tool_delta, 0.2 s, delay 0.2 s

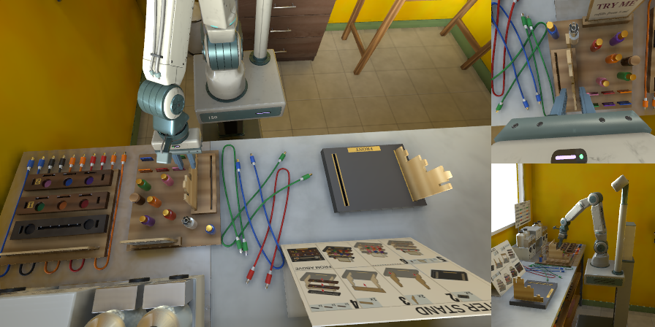R -161 570 243, 1 98 -21, -100 0 -7, 24. Base. Camera 740, 1 92 40, 100 -1 0

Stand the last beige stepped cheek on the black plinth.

R495500547500500500500
